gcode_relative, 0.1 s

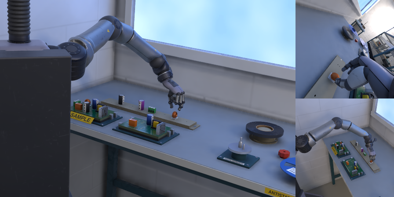R 280 -646 66, 0 0 -100, -85 -52 0, 14, tips 13 21 104, 13 58 105, 5 37 62, -8 34 55. Base. Camera -1438 174 715, 88 -36 -31, -36 -93 6

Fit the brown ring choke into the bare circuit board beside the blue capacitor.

G91 G1 X-1.0 Y-0.5 Z-6.8 A0.0 B0.0 C0.0 S14.4
